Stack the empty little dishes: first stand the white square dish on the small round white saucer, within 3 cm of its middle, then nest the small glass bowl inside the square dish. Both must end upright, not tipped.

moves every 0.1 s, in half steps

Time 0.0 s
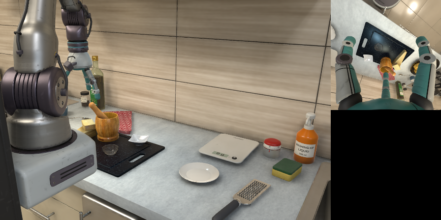C518 R435561480500600500418500557120t500431623i559534623m441534623e434473432

R502500499
R502504499
R502518499e498518501
R501536497e500536500
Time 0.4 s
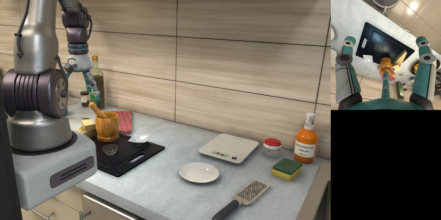C518 R435564480500600500418500557120t500431623i559534623m441534623e434474432

R501550497e499548503
R502552499e500548504
R504550498e500546504
R504544498e500544500
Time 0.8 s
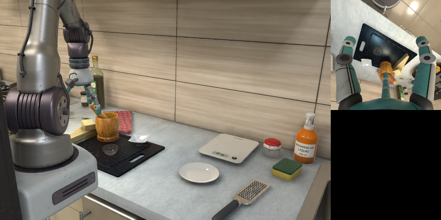C518 R435573480500600500418500557120t500431623i559534623m441534623e434484433

R501536497e498542496
R501526497e499538494
hold
hold
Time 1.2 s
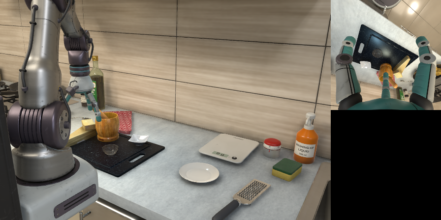C518 R435579479500600500418500557120t500431623i559534623m441534623e434491431

R502498499
hold
hold
R509504509502496499500t500508500i492495500m508495500
R520510521503492501500t500512500i490494500m510494500
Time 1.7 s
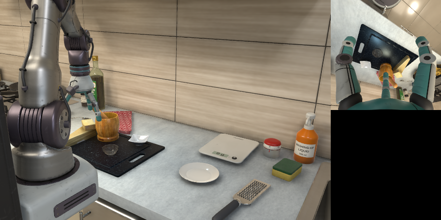C518 R435579480500600500418500557120t500432623i559534623m441534623e434491432

R535518540503490501500t500511500i491495500m509495500
R546526557504488500500t500502501i496498501m504498501
R558532571504486500500t500513501i481489501m519489501
R563536577506486499500t500499499i498499499m502499499
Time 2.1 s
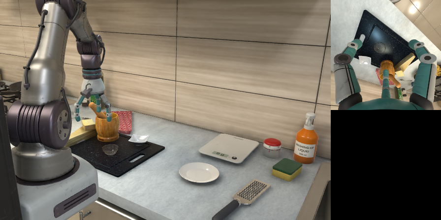C518 R444584491500600502413499549093t500445625i545526625m455526625e438497442

R565536581506486499500t500499498
R565536581506484499500t500496499
R567536580505484497500
R567536580507484496500t500501500i502501500m498501500
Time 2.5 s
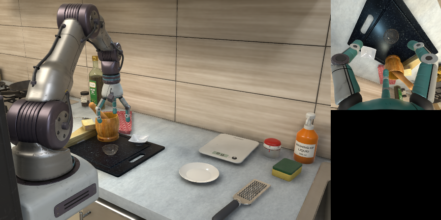C518 R455590506501600504409499541095t500444623i546527623m454527623e445509455

R564542579507486496500
R561548577507486496500
R554558569507486496500
R548566556505486497500
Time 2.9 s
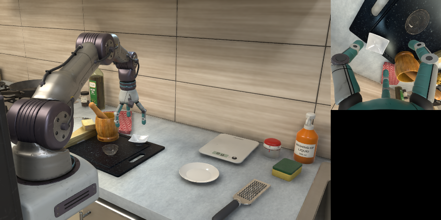C518 R468600524502600508405500530096t500446623i547527623m453527623e452529466

R533566537505486497500
R520560521505488497500
R509542509505490497500
R505528502505492497500
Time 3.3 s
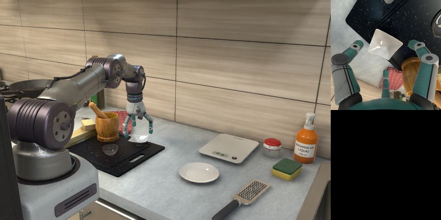C518 R473613530503599510402501522096t500446623i547527623m453527623e455544470

R502514499504494498500
R501506497
R501502497
hold
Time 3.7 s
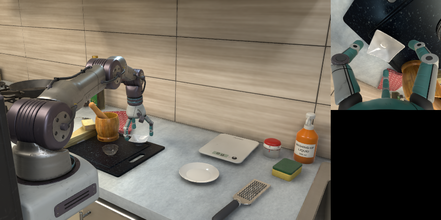C518 R473615530504599512402501519096t500446623i547527623m453527623e455545470

hold
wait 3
R502496495
hold
hold
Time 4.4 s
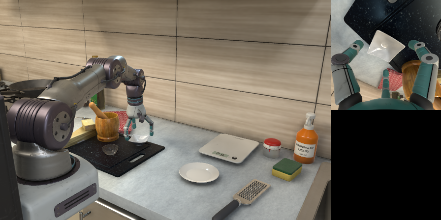C518 R473614530504599512402501519096t500446623i547527623m453527623e455544470

hold
R500510496
R501522497t500506500i496498500m504498500
R502530499
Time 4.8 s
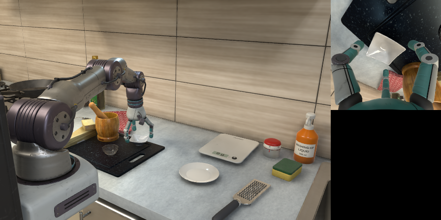C518 R473618530504599512402501519092t500449623i546526623m454526623e455546470

R502532499i496498500m504498500
R502528499498500501500t500501500i497498500m503498500
R501518497t500502500i495497500m505497500
R501508497t500498500i498499500m502499500
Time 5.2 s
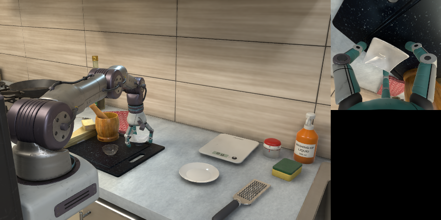C518 R474623530503599511402501519083t500452623i541524623m459524623e455552471

Rt500503500i494496500m506496500
Rt500499500i501501500m499501500
Rt500505500i495497500m505497500
Rt500511500i491495500m509495500
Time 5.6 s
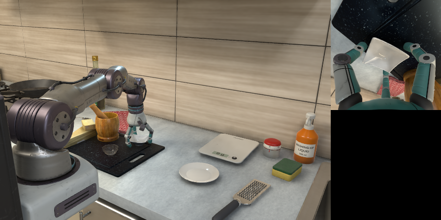C518 R474623530503599511402501519076t500454623i538522623m462522623e455552471

Rt500511500
Rt500509500i496498500m504498500
Rt500501500i498499500m502499500
Rt500503499i494497499m506496499
